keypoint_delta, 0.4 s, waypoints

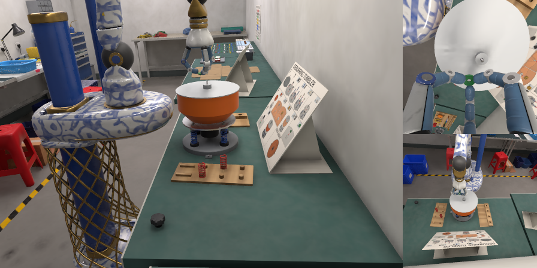R -12 225 1022, 0 100 0, 98 0 -18, 17, tips 0 -18 132, 14 8 133, -14 8 132. Base. Camera 506, -2 40 91, 100 6 0

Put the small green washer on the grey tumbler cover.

R516510531515499500486499505t500503498i496497498m503498498 B500500500
